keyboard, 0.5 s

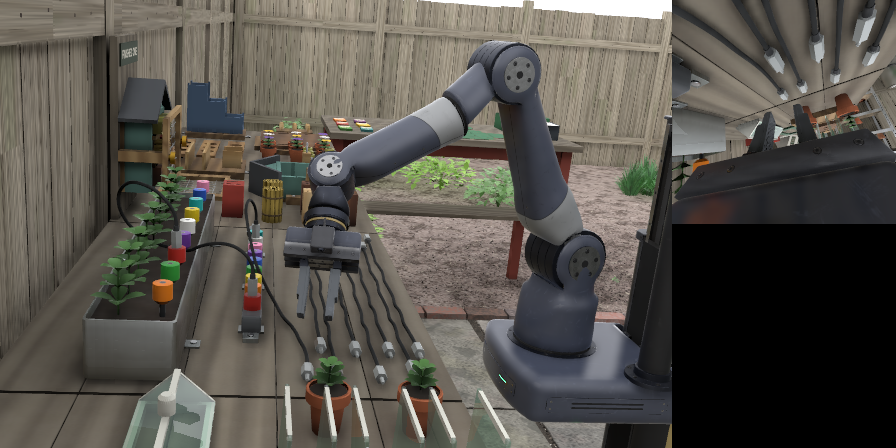R -1 397 996, -5 71 -70, 100 0 -7, 29. Base. Camera 472, 2 26 97, 100 -7 0

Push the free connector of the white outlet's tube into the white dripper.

> f12 s8
